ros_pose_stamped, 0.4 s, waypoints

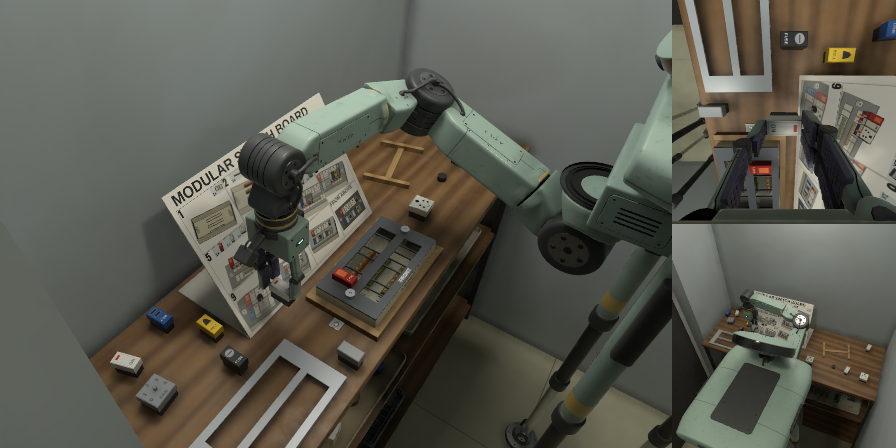R 608 354 928, 1 0 -100, 100 0 1, 44. Base. Camera 235 741 1566, 41 -60 -69, -82 -57 1
pose: {position: {x: 0.6076, y: 0.3541, z: 0.9276}, orientation: {x: 0.706, y: 0.708, z: 0.005, w: 0.002}}
gripper: {position: 0.0436}
base: {forward: 0.0000, left: 0.0000, turn_left: 0.000}

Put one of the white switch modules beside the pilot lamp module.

pose: {position: {x: 0.5651, y: 0.2217, z: 0.9256}, orientation: {x: 0.706, y: 0.708, z: -0.001, w: 0.001}}
gripper: {position: 0.0328}
base: {forward: 0.0000, left: -0.0001, turn_left: 0.000}
